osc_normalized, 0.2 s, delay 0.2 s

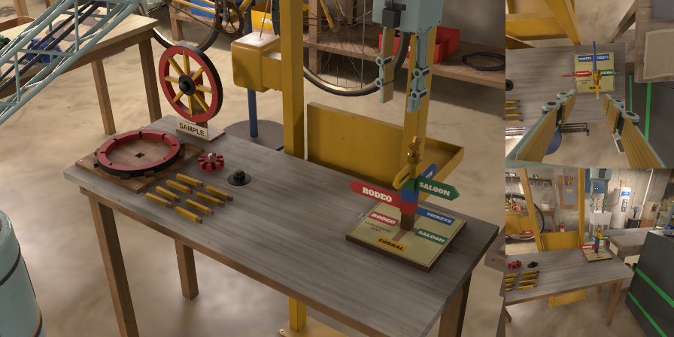R 801 -637 390, -1 0 -100, -17 -99 0, 62. Base. Camera -335 -1205 970, 64 57 -52, 64 -76 -5

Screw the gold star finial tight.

done
